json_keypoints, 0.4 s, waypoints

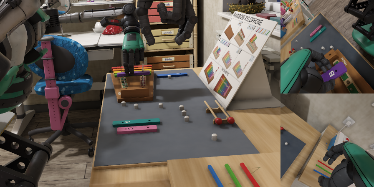R 505 -261 299, 0 0 -100, 100 0 0, 36, tips 15 21 124, 24 73 125, 6 72 125, -10 40 66, -21 39 60. L 438 352 92, 0 0 -100, 5 100 0, 23, tips 16 -28 124, 23 -67 125, 6 -66 125, -10 -42 56, -22 -42 51. Camera 434 -939 403, 3 96 -29, 100 -4 -5
{"right": {"points": [504.7, -260.7, 419.0, 476.6, -260.6, 299.0, 532.8, -260.6, 299.0], "thumb": [15.2, 21.2, 124.1], "index": [23.7, 72.6, 125.1], "middle": [6.0, 72.1, 124.9], "ring": [-9.9, 39.9, 66.4], "little": [-21.4, 39.5, 59.6]}, "left": {"points": [437.5, 351.9, 211.7, 439.1, 373.4, 91.7, 437.1, 329.9, 91.7], "thumb": [15.6, -28.3, 123.9], "index": [23.3, -67.0, 125.1], "middle": [6.5, -66.5, 124.6], "ring": [-10.0, -42.0, 56.0], "little": [-21.9, -41.7, 50.9]}}

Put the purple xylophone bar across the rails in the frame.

{"right": {"points": [505.1, -261.0, 418.7, 476.9, -261.0, 298.7, 533.1, -261.0, 298.7], "thumb": [15.2, 21.7, 124.3], "index": [23.6, 71.9, 125.2], "middle": [6.0, 71.8, 125.1], "ring": [-10.0, 40.0, 66.0], "little": [-21.0, 39.7, 59.7]}, "left": {"points": [437.6, 355.5, 200.5, 438.5, 370.7, 80.6, 437.2, 341.9, 80.4], "thumb": [16.5, -40.7, 120.7], "index": [22.6, -61.1, 123.7], "middle": [6.2, -60.9, 122.6], "ring": [-10.5, -41.5, 56.6], "little": [-21.2, -40.8, 51.6]}}
